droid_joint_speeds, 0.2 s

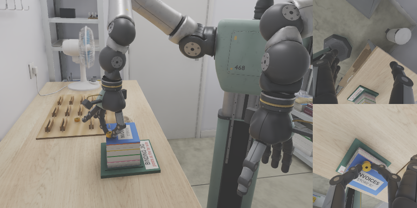R joints -28 131 12 116 -57 20 -112, 444 -425 129, -2 -7 -100, -37 -93 7, 18, tips 0 -14 144, 23 104 128, 0 21 146, -23 104 128. L joints 118 1 -120 75 -68 34 -48, 593 -1 177, 1 -1 -100, 86 -51 2, 126, tips 0 73 145, 23 -71 147, 0 -71 147, -23 -71 147. Torso joints 773. Base. Camera 1077 -91 485, -90 -27 -34, -29 96 3

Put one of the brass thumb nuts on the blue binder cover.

[-0.03, -0.25, 0.16, -0.13, -0.18, 0.07, 1.99, 0.98, 0.000, 0.000, 0.000, 0.000, 0.000, 0.000, 0.000, 0.000, 0.000, 0.000, 0.000, 0.000, 0.00, 0.00, 0.00, 0.00, 0.00, 0.00, 0.00, 0.00, 0.000, 0.000, 0.000, 0.000, 0.000, 0.000, 0.000, 0.000, 0.000, 0.000, 0.000, 0.000, 0.000, 0.000, 0.000, 0.00]
